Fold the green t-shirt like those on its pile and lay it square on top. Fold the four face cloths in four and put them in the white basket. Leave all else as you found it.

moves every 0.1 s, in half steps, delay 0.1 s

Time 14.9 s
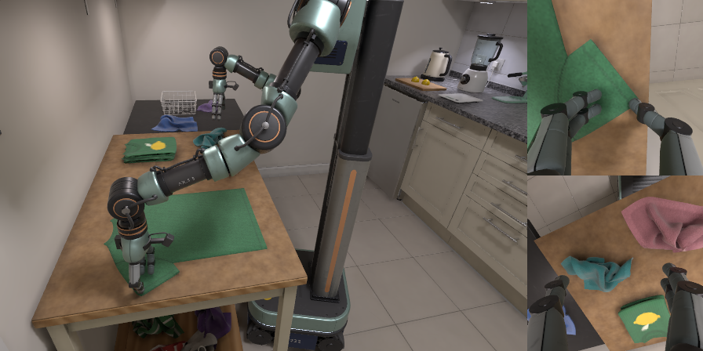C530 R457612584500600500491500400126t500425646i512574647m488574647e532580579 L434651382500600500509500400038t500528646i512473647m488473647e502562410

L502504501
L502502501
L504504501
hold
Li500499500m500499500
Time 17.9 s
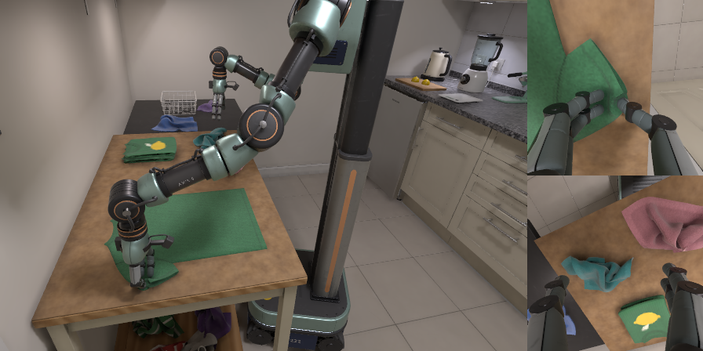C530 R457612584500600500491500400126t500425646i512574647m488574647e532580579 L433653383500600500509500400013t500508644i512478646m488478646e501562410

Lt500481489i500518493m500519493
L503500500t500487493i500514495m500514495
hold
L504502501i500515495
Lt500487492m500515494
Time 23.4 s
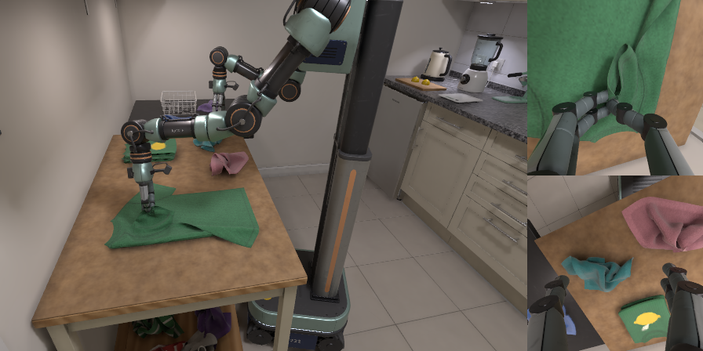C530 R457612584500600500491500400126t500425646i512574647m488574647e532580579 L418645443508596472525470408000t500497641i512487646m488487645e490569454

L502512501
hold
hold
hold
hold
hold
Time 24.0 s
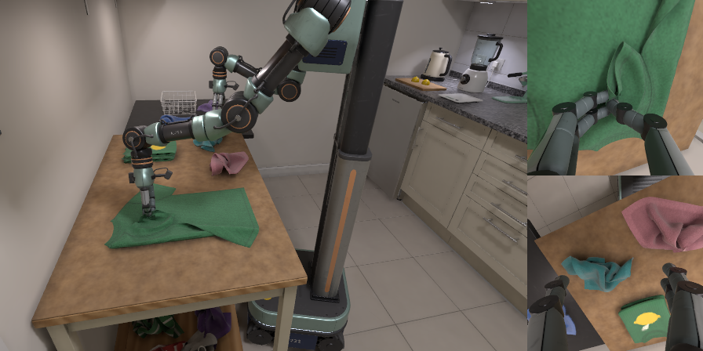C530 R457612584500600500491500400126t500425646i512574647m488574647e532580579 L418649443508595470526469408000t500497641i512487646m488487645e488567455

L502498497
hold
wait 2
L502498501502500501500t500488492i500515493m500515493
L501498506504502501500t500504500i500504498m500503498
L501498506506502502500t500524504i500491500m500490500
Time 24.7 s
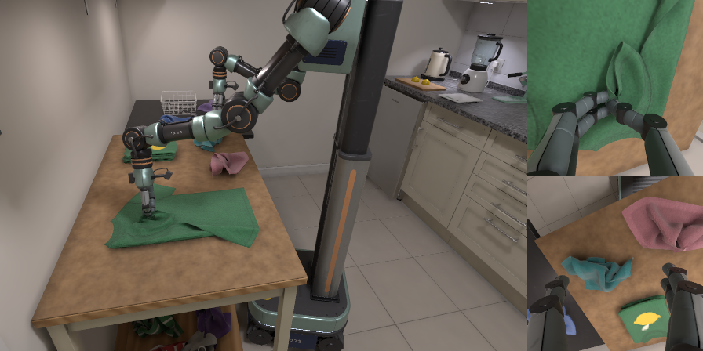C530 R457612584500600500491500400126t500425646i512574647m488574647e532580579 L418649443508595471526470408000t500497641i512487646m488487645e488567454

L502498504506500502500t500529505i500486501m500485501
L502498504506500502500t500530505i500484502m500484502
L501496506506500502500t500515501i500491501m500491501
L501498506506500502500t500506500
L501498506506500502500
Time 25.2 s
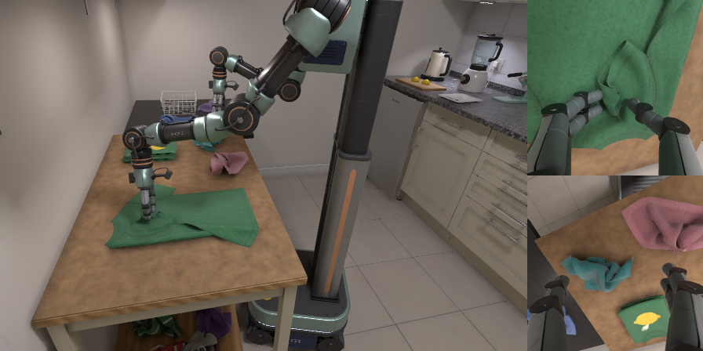C530 R457612584500600500491500400126t500425646i512574647m488574647e532580579 L417649445506597476525475406038t500528646i512473647m488473646e490568453

L501498506506500502500
L499498504506500502500
L499498504506500502500t500499500
L501496506506500502500
hold
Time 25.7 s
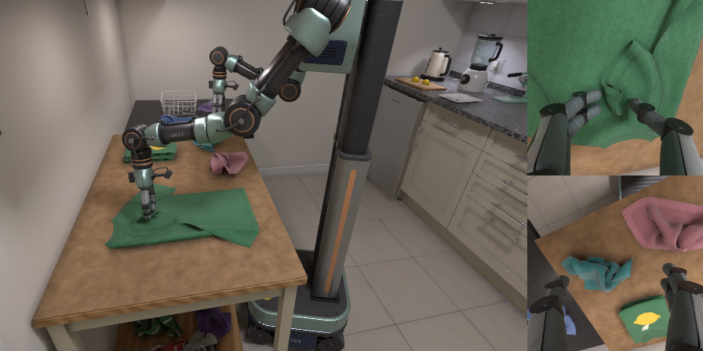C530 R457612584500600500491500400126t500425646i512574647m488574647e532580579 L417649446505598482526481405039t500529645i512473646m488473646e490569452

L503498500
hold
hold
L497498515504500501500
L493496530510500503500
L494486542516500505500
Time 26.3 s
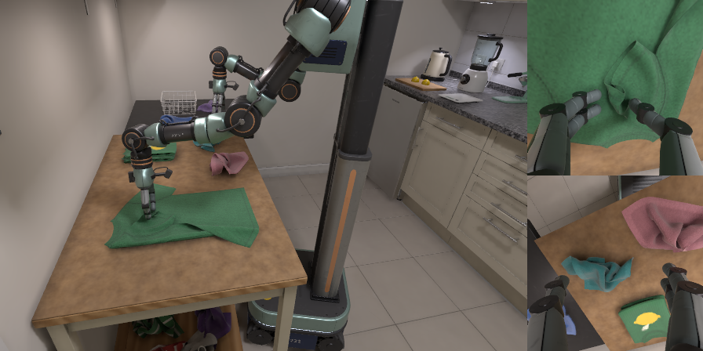C530 R457612584500600500491500400126t500425646i512574647m488574647e532580579 L416649448504599484526484405038t500528645i512473646m488473646e490569452

L499472546521498505500
L509452539516498505500
L522440524510498503500
L543446509506496502500
L559460494
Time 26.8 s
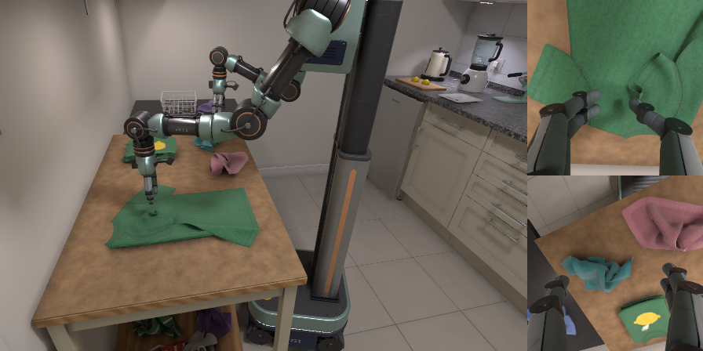C530 R457612584500600500491500400126t500425646i512574647m488574647e532580579 L417640458500600499527498404038t500528645i512473646m488473646e496572453

L566472481500496500500
L568478471501496498500
L568486465501496498500
L567488462
L567490462500498500500
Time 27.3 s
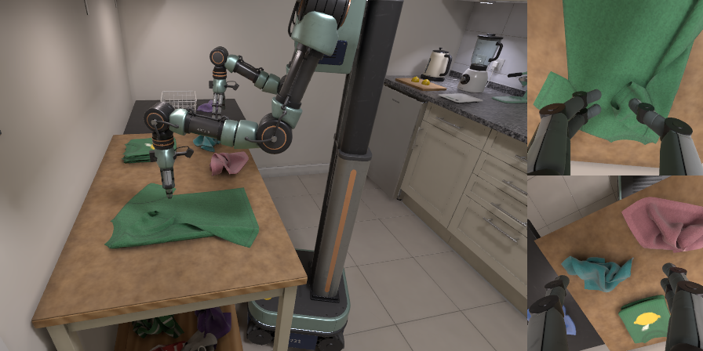C530 R457612584500600500491500400126t500425646i512574647m488574647e532580579 L434632453500600500531500405038t500528645i512473646m488473646e513579446

L567492462500496500500
L567492462
L569494464
L566496467500498500500
L568498468500496500500
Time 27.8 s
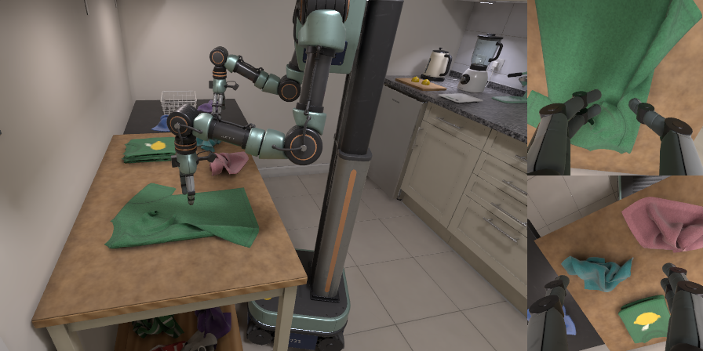C530 R457612584500600500491500400126t500425646i512574647m488574647e532580579 L452630443500600500533500406038t500528645i512473646m488473646e531579432

L568502471501494498500
L571504470501494498500
L571508470498494499500
L570512472498494499500
L570514475500494500500
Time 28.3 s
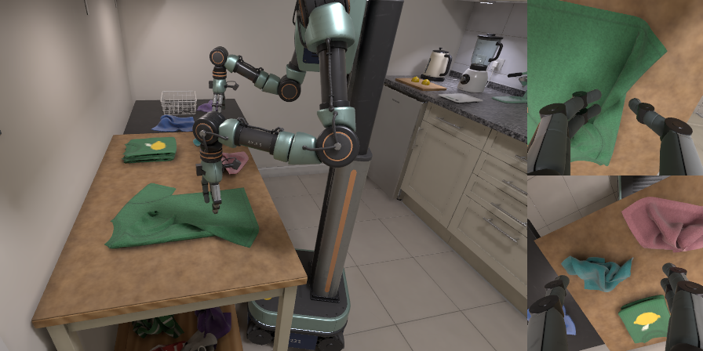C530 R457612584500600500491500400126t500425646i512574647m488574647e532580579 L471631435500600500538500407038t500528645i512473646m488473646e548572415

L569516476502494501500
L569522476500494500500
L564522477500494500500
L554518480
L537512487500498500500
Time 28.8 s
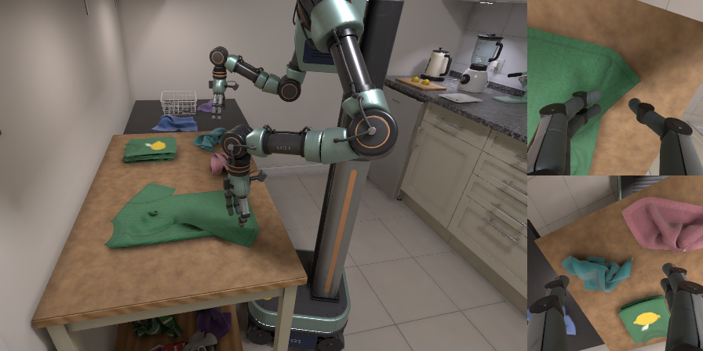C530 R457612584500600500491500400126t500425646i512574647m488574647e532580579 L490637428500600500543500410038t500528645i512473646m488473646e562557401

L519506494
L508502499
hold
hold
hold
hold
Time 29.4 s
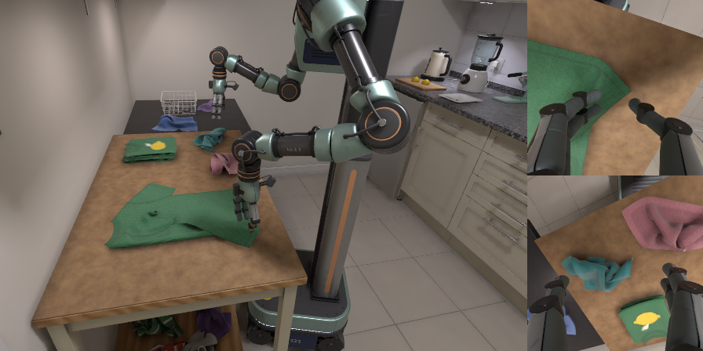C530 R457612584500600500491500400126t500425646i512574647m488574647e532580579 L495639426500600500544500410038t500528645i512473646m488473646e564553398

L502498501
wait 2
L502506501t500496500i500504500m500504500
L500516500
L498526499t500498500i500502500m500501500
L498534499t500490497i500508498m500507498
L500536497t500498500i500502500m500501500
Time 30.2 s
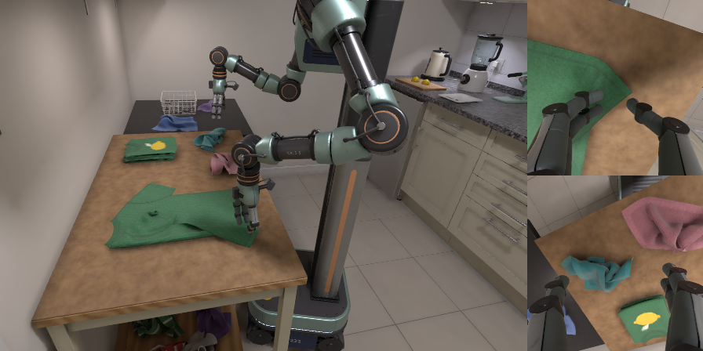C530 R457612584500600500491500400126t500425646i512574647m488574647e532580579 L494642426500600500544500410032t500525645i512476646m488476646e565556401

L500534497500498500500t500492498i500507499m500506499
L501528498t500504501i500498501m500499501
L501520498t500504501m500499501
L500510500i500496501
hold
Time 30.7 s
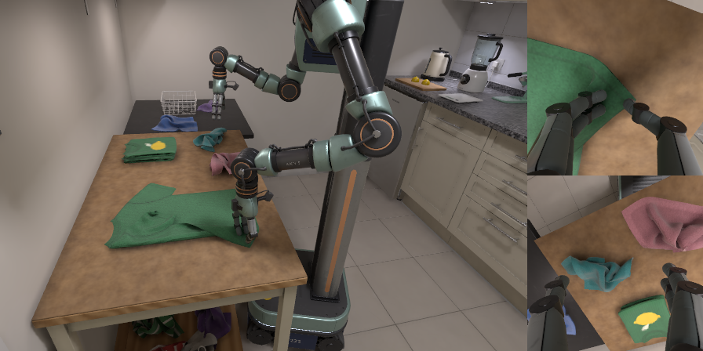C530 R457612584500600500491500400126t500425646i512574647m488574647e532580579 L494651425500600500545500410026t500521644i512479646m488478646e565562408

hold
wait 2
L503500500
L503502500
L502504501
L502504501
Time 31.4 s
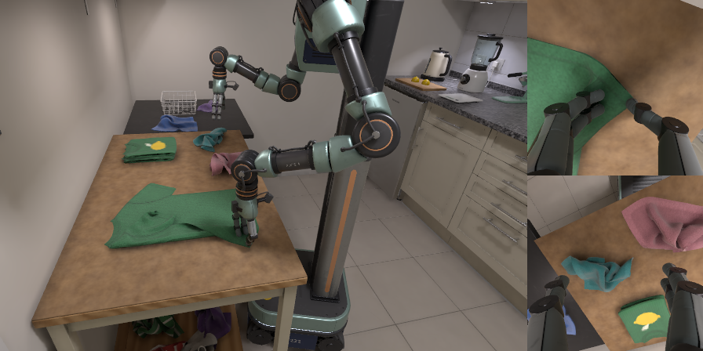C530 R457612584500600500491500400126t500425646i512574647m488574647e532580579 L494652425500600500545500411029t500524645i512477647m488478646e565562409

L503504500
hold
hold
Lm500498501
Li500498501
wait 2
Lt500496500i500504500m500504500
hold
L503504500t500496500i500504500
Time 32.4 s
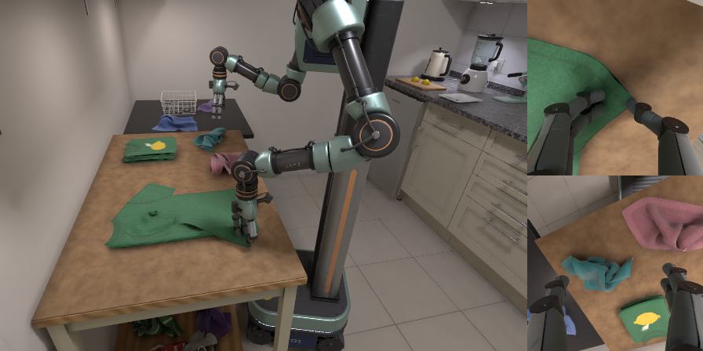C530 R457612584500600500491500400126t500425646i512574647m488574647e532580579 L494652425500600500545500411028t500524645i512478646m488478646e565562409

Lt500496500i500505500m500504500
Lt500496500m500504500
Lt500495500i500505500m500504500
Lt500495500i500505500m500505500
Lt500495500i500501500m500505500
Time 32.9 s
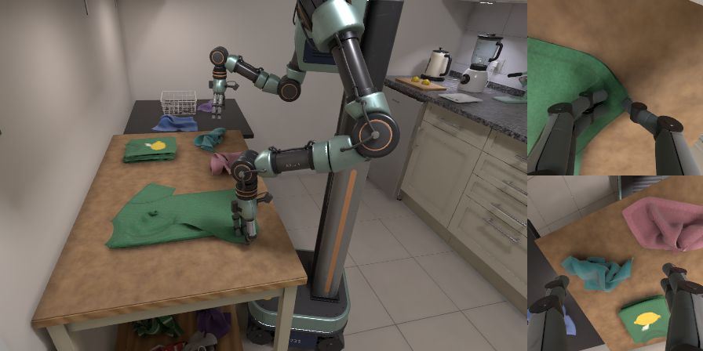C530 R457612584500600500491500400126t500425646i512574647m488574647e532580579 L494652426500600501545501410019t500518645i512481647m488482646e565563409

Lt500495500m500505500
Lt500495500m500505500
Lt500495500m500503500
L505504494t500495500m500501500
Lt500495500
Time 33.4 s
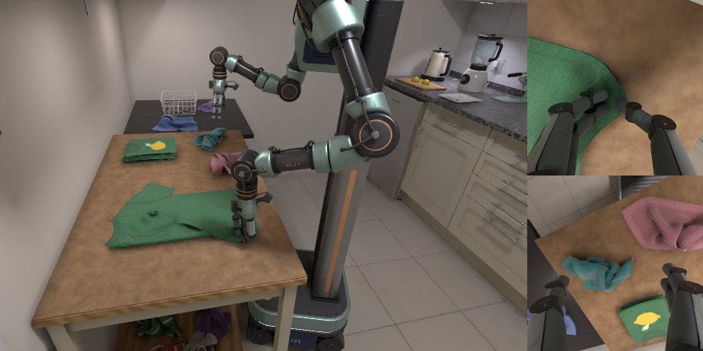C530 R457612584500600500491500400126t500425646i512574647m488574647e532580579 L493652426500600501545501410011t500511646i512481647m488484647e565563409

Lt500495500
Lt500495500
Lt500495500
Lt500495497i500505498m500506498
Lt500486492i500513496m500515495
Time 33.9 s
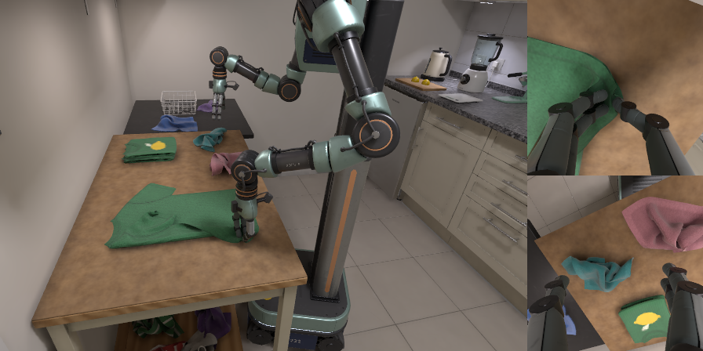C530 R457612584500600500491500400126t500425646i512574647m488574647e532580579 L494652426500600501545501410005t500504646i512481647m488483647e565562409

Lt500478485i500521492m500522491
Lt500479486i500520492m500521491
Li500517493
L503502500
hold
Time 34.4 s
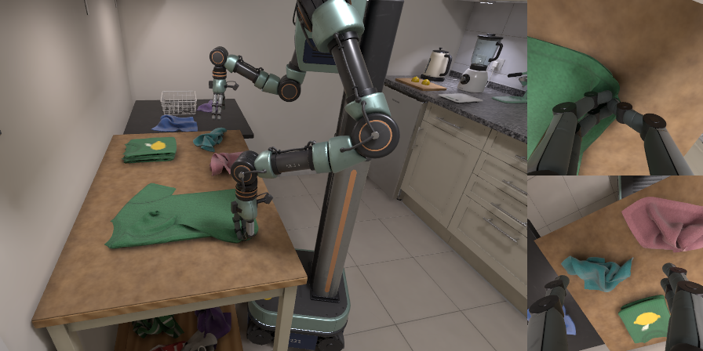C530 R457612584500600500491500400126t500425646i512574647m488574647e532580579 L494653425500600500545500410000t500498642i512488645m488491645e565563409

L504504498
hold
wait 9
L504496501497506500500
L504486501497512500500
L505476506494516501500
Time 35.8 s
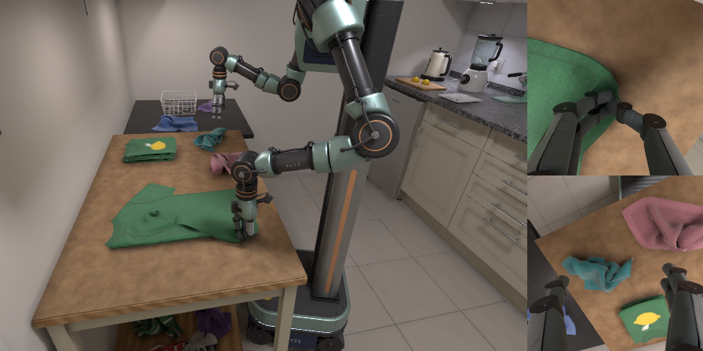C530 R457612584500600500491500400126t500425646i512574647m488574647e532580579 L494653425500600500543500410000t500498642i512489645m488491645e565563409

L503468512493522502500
L503468520494522501500
L504470525494522501500
L506474529494522501500
L508480530494520501500
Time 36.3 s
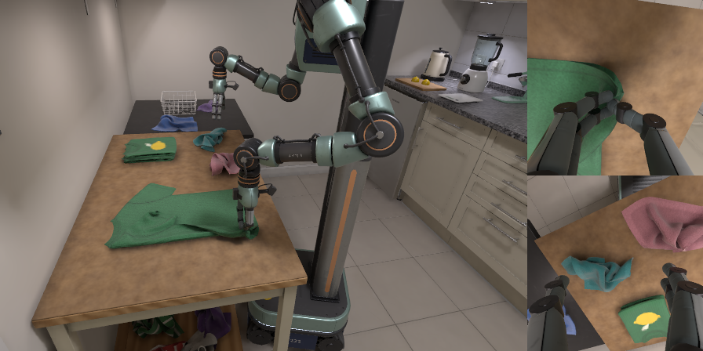C530 R457612584500600500491500400126t500425646i512574647m488574647e532580579 L494645429498600495525495403000t500497642i512489645m488492645e568563412

L506482532494520501500
L507486535493520500500
L506492536493520500500
L506498536494522501500
L507502538493524500500
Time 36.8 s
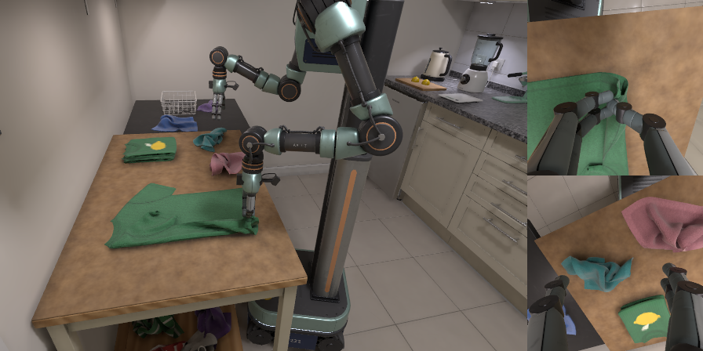C530 R457612584500600500491500400126t500425646i512574647m488574647e532580579 L496641438497599489506490401000t500497642i512490645m488492645e574568428

L508506536493524500500t500482488
L505512534493522500500i500515493
L506518529493522500500m500516492
L505524524494524498500
L504528518492526497500
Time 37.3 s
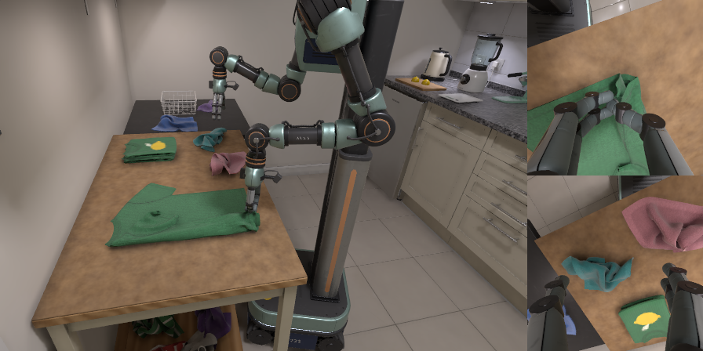C530 R457612584500600500491500400126t500425646i512574647m488574647e532580579 L497644447494599484484483403000t500497642i512490645m488492645e578569450

L503526510493520500500
L504520505496514499500
hold
L503502500i500516493m500512494
hold
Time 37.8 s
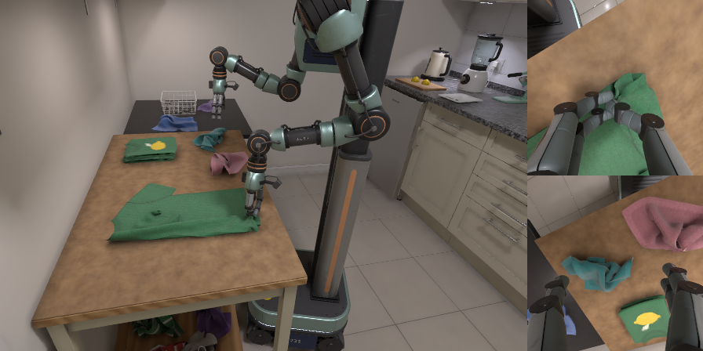C530 R457612584500600500491500400126t500425646i512574647m488574647e532580579 L497650450493598480468479407000t500494640i512489645m488497642e577569458

hold
Lt500485490
hold
Lm500512495
Li500516492
hold
Li500517492
Lm500513494
L498500503506500499500
L492502507515500496500t500484489
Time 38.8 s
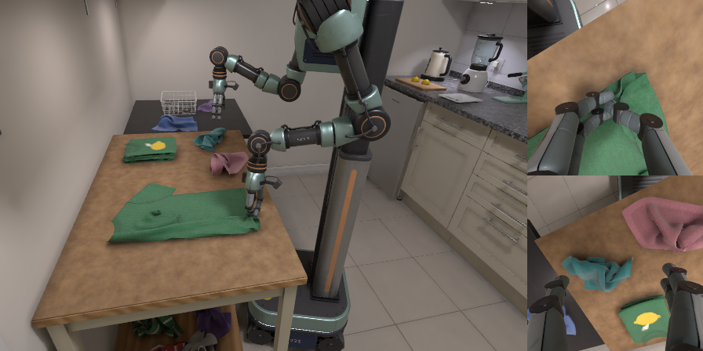C530 R457612584500600500491500400126t500425646i512574647m488574647e532580579 L497650450493598481469480407000t500493640i512490645m488497643e577569457

L491502509519500494500
L492500507516500495500
L496500505511500495500
hold
hold
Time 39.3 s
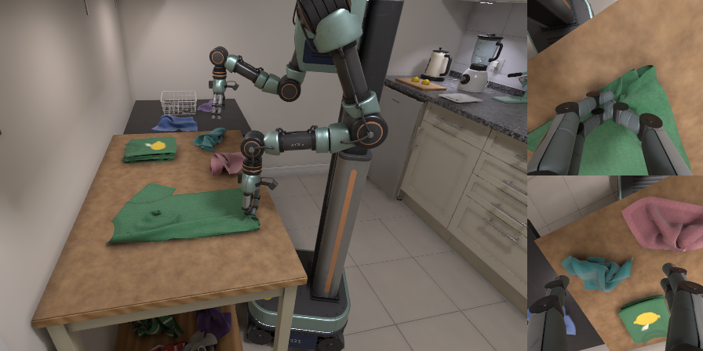C530 R457612584500600500491500400126t500425646i512574647m488574647e532580579 L495651452498600494468493405000t500493641i512490645m488497643e574572449

hold
hold
L502500501502500501500
L503500502503500500500t500493494i500511494m500507496
L504498505503500500500t500513502i500498499m500493501
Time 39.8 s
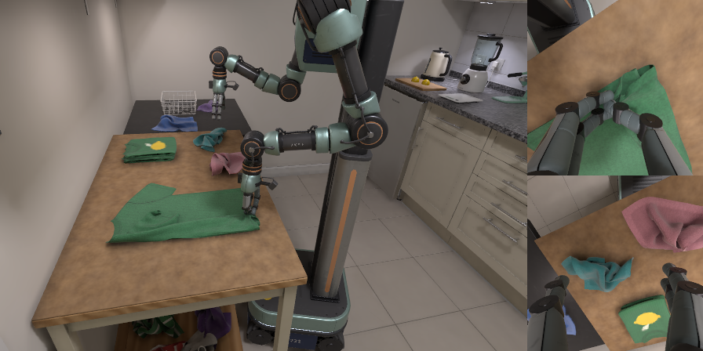C530 R457612584500600500491500400126t500425646i512574647m488574647e532580579 L495651452497600494468494405000t500493641i512490645m488496643e573572449

L502498507503500500500t500527505i500488501m500482503
L505498506504500498500t500526505i500485502m500482503
L504500505504500498500t500523505i500487502
L504500505503500500500t500512501i500494501m500492501
L504498505503500500500
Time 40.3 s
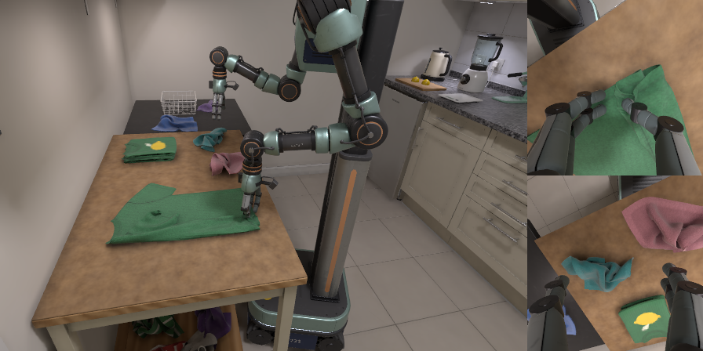C530 R457612584500600500491500400126t500425646i512574647m488574647e532580579 L496651454499600497468497405024t500520645i512478647m488479646e573572448

L504498505506500499500t500503500
L504498505
hold
hold
hold
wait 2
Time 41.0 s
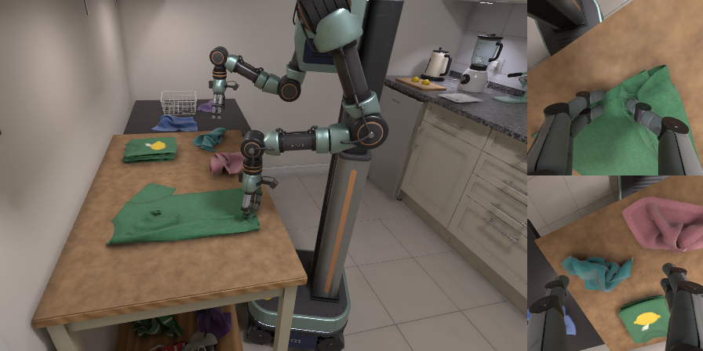C530 R457612584500600500491500400126t500425646i512574647m488574647e532580579 L497651455499600500468500405030t500524645i512477647m488477646e574572448

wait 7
L492484497500496500500t500503500i500497500m500497500
L480466493500488500500
L469446488500480500500
L460434483501476498500
L450436481501472498500
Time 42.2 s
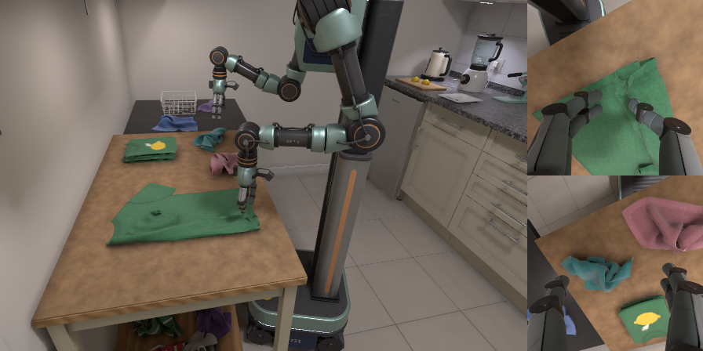C530 R457612584500600500491500400126t500425646i512574647m488574647e532580579 L491642453499600500478500402035t500526645i512474647m488475646e571573445

L447446478501468498500
L445468477500466500500
L445486477500466500500
L446494475500466500500
L444496474500466500500
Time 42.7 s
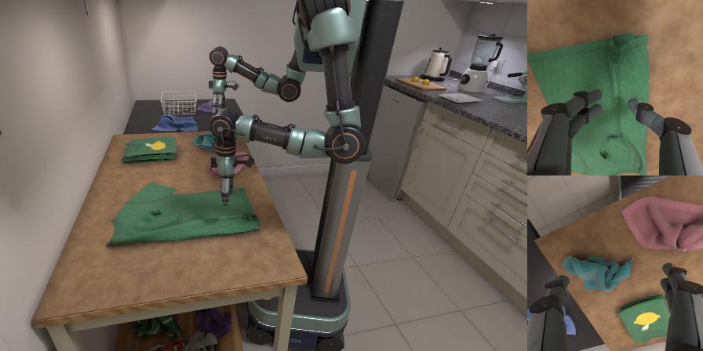C530 R457612584500600500491500400126t500425646i512574647m488574647e532580579 L476632448500600500509500400035t500527645i512474647m488474646e556577434

L441496472500466500500
L442496470500466500500
L442496470500466500500
L441496472500466500500
L444498474499466502500
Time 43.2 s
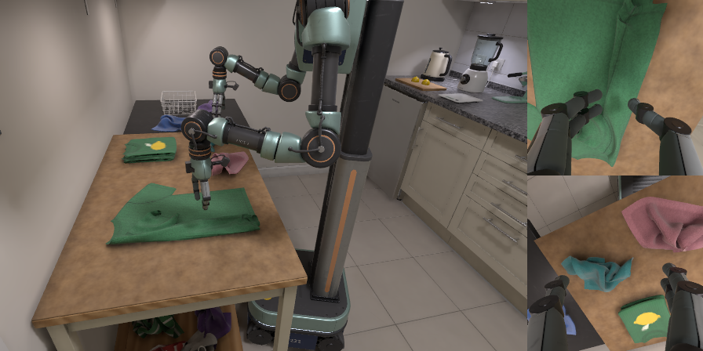C530 R457612584500600500491500400126t500425646i512574647m488574647e532580579 L460632440501600501541500409035t500527645i512474647m488474646e539578426

L447498474499466502500
L447496474500466500500
L451496476500468500500
L453498480499468502500
L456498483499466502500
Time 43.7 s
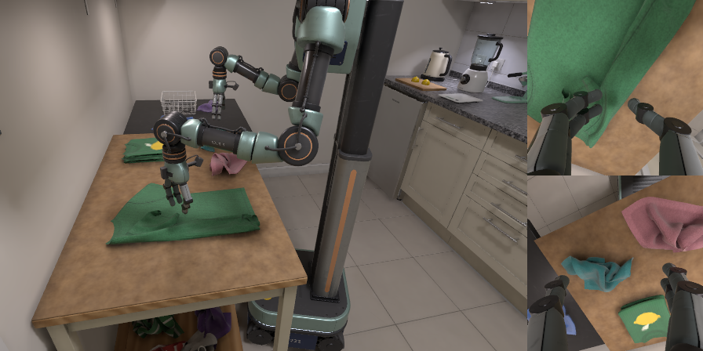C530 R457612584500600500491500400126t500425646i512574647m488574647e532580579 L445632433501600500568500426035t500527645i512474647m488474646e525576424

L459500485500466500500
L459502485500466500500
L461504486499466502500
L463506486499466502500
L465510487499468502500
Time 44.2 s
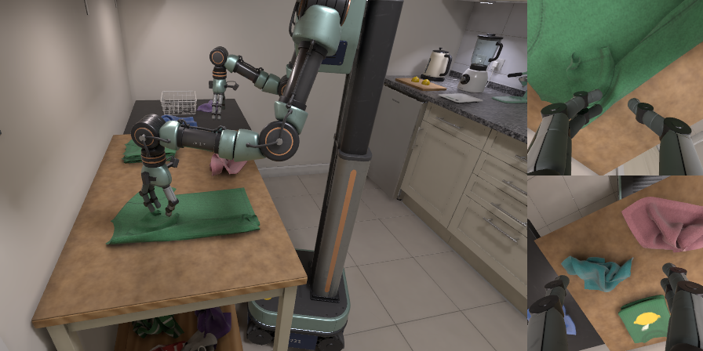C530 R457612584500600500491500400126t500425646i512574647m488574647e532580579 L433633428501600500588500452035t500527645i512474647m488474646e513574425

L465512487499466502500
L467514488500466500500
L467514491500466500500
L470516490500466500500
L473518490499466502500
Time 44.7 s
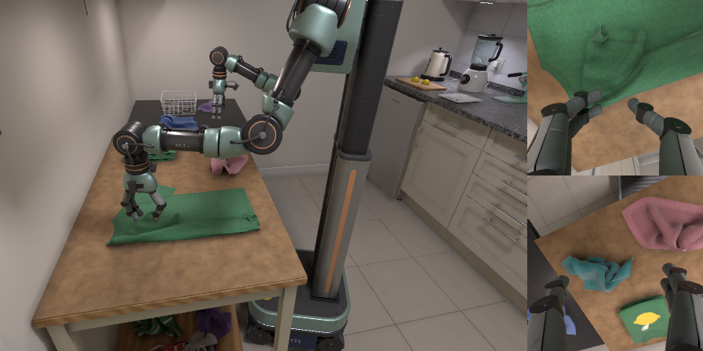C530 R457612584500600500491500400126t500425646i512574647m488574647e532580579 L423637425501600500598499483035t500527645i512474647m488474646e503572428

L473520490499466502500
L474518491499468502500
L480514493500474500500
L490510497500482500500
L496504499500490503500
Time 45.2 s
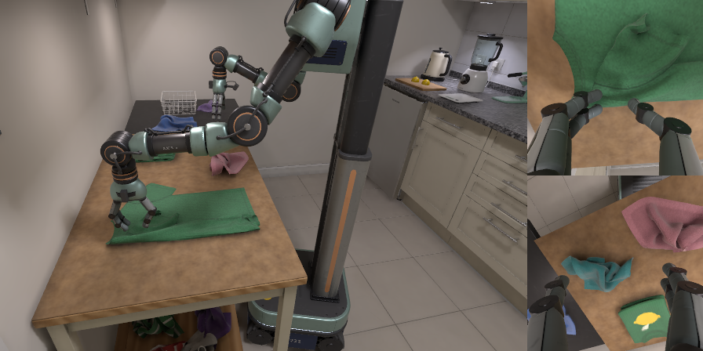C530 R457612584500600500491500400126t500425646i512574647m488574647e532580579 L416642422501600500599499511035t500527645i512474647m488474646e494567430

hold
L503498500500500500500
hold
hold
L501500506
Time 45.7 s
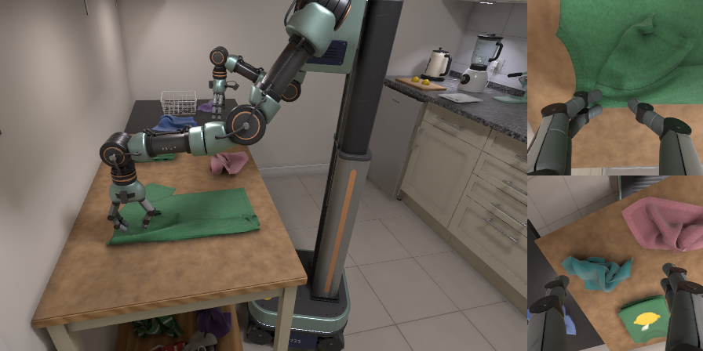C530 R457612584500600500491500400126t500425646i512574647m488574647e532580579 L415643422500600500599500514035t500527645i512474647m488474646e493567431

L500502507
L499504512
L497506515
L497508515499500502500
L498508513
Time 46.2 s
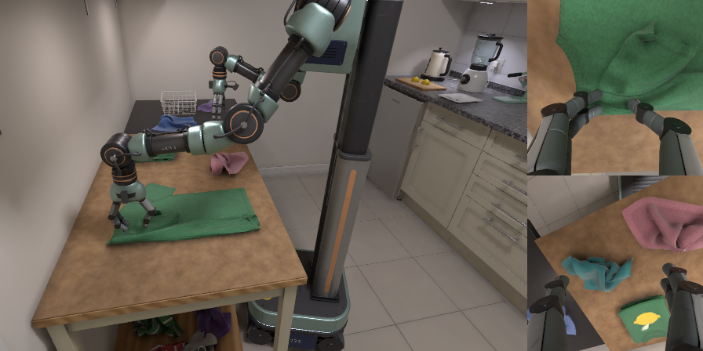C530 R457612584500600500491500400126t500425646i512574647m488574647e532580579 L414645425500600500599500514035t500527645i512474647m488474646e491567433

L499512512
L499514509
L502516504
L502514501
L502510497
